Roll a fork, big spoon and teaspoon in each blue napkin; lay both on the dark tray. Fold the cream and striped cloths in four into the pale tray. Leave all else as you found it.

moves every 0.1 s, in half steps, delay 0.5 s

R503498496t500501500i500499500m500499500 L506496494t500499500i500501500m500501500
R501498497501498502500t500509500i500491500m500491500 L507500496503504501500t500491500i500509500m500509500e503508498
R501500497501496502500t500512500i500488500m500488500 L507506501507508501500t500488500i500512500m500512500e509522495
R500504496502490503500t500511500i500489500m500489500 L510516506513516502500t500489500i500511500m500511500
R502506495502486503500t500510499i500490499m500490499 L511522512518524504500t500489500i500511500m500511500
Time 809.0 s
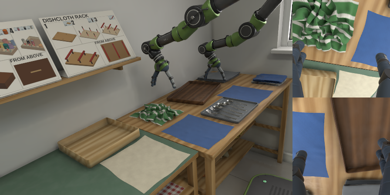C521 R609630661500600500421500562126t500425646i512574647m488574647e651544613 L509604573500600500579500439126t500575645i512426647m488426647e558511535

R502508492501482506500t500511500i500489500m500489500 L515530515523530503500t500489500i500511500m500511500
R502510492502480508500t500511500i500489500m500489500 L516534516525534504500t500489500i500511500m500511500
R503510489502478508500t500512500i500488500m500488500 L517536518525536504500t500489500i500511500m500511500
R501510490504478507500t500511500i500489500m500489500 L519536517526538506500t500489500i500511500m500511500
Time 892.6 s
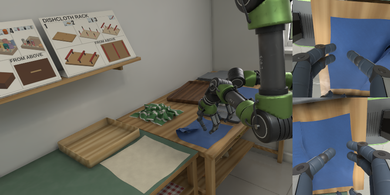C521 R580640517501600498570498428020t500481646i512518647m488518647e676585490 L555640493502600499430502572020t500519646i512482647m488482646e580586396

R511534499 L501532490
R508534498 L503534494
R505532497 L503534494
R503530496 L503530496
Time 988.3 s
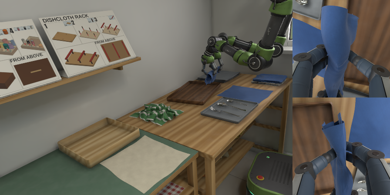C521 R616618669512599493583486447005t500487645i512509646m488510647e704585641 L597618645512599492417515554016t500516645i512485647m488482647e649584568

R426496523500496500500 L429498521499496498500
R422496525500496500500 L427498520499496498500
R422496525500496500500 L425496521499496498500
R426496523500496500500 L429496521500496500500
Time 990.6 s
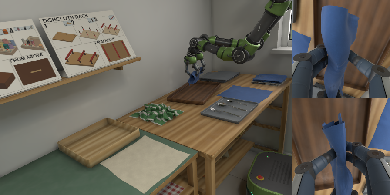C521 R586618678514599493586485451005t500487645i512509646m488510647e677571649 L569618653514599492414516549016t500516645i512485646m488482647e631574583

R503548498e497554502 L502548499e497554502
R503534498e495546503 L502532499e497546502
R502516499 L502516499
hold
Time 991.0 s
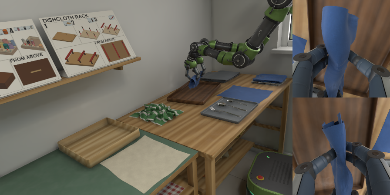C521 R586627678514599492586484451005t500487645i512509646m488510647e677579649 L569627653514599492414516548016t500516645i512485646m488482647e631582583

hold
hold
hold
hold
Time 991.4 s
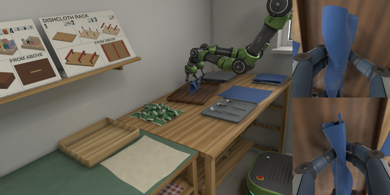C521 R587636678514599493586484451005t500487645i512509646m488510647e677588649 L569636653514599492414516548016t500516645i512485646m488482647e631591583

hold
hold
hold
hold
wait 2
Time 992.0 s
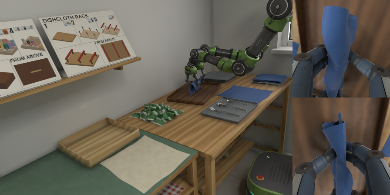C521 R586636678514599493586484451005t500487645i512509646m488510647e677590649 L569636653514599492414516549015t500516645i512485646m488482647e631592583

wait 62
R501504502 L500504500
R499510503 L499510503
R495518507 L496518505
R491524509 L491522509
R486528512500500500500 L486528512
R482530512 L482528512
R478528514 L478528514
R477528515 L477526515
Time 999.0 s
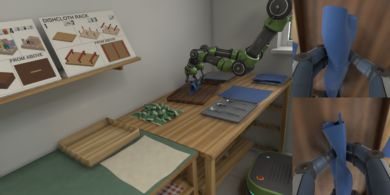C521 R586638679514599493586484451005t500487645i512509646m488510647e676589649 L568638653514599492414516549015t500516645i512485646m488482647e631592583

R475524516 L475524516
R475524516 L475524516
R473522517 L473522517
R474520519 L474520519
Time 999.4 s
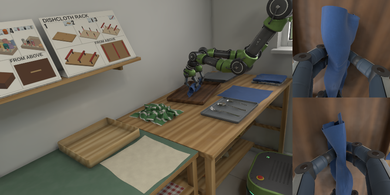C521 R584642681514599492586484451005t500487645i512509646m488510647e674588650 L566642655514599492414516548015t500516645i512485646m488482647e630591585

R474518519 L472518520
R476516518 L476516518
R480514513 L478514514
R485510511 L485510511
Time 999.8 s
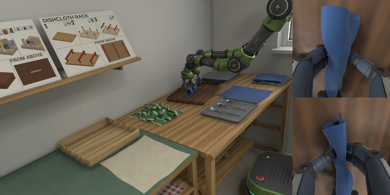C521 R579647683514599492586484451005t500487645i512509646m488510647e670584652 L562647658514599492414516548015t500516645i512485646m488482647e626588588

R491506505
Ri500490496 L497500502
hold
hold
